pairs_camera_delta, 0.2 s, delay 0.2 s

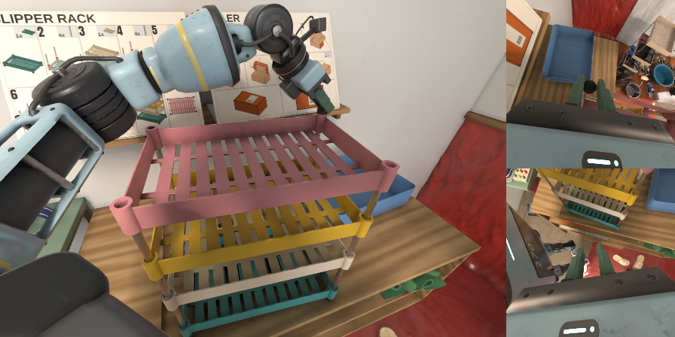R 227 123 133, -42 44 79, 68 -43 60, 24. L 163 -147 485, 67 44 60, 31 56 -77, 23. Base. Head 27 36. Camera 636, 0 -81 -59

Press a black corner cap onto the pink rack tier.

R: position x=+0 y=+0 z=+0 | L: position x=+0 y=+13 z=+9 rotation rx=-0.2 ry=-0.2 rz=+0.3 grip=-23 | head pan=-0.1 tilt=+0.1
